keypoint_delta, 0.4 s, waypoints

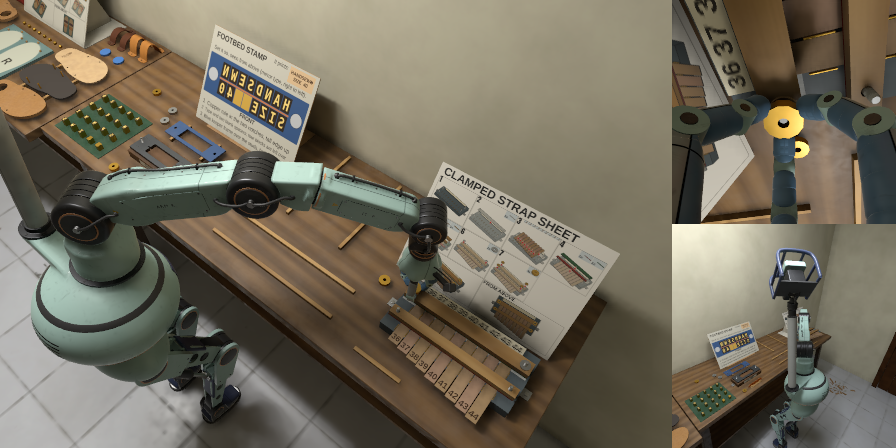R 190 1062 636, 1 100 -1, -99 1 -12, 24, tips 0 -20 146, 17 9 146, -17 10 146. Base. Camera 1954, 0 79 61, 100 0 0

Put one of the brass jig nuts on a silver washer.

R500500500505501510495501491t500496500i503501500m497502500 B500500500
